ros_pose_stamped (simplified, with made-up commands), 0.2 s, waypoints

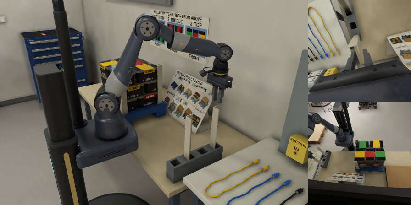R 515 -213 339, -1 0 -100, -6 100 0, 24. Base. Camera -241 -1004 841, 42 79 -44, 88 -48 -2
pose: {position: {x: 0.5147, y: -0.2132, z: 0.3391}, orientation: {x: 0.029, y: -1.000, z: 0.000, w: 0.004}}
gripper: {position: 0.0241}
base: {forward: 0.0000, left: 0.0000, turn_left: 0.000}

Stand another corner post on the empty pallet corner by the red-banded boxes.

pose: {position: {x: 0.5175, y: -0.2166, z: 0.3382}, orientation: {x: 0.023, y: -1.000, z: 0.002, w: 0.002}}
base: {forward: 0.0001, left: -0.0002, turn_left: 0.000}
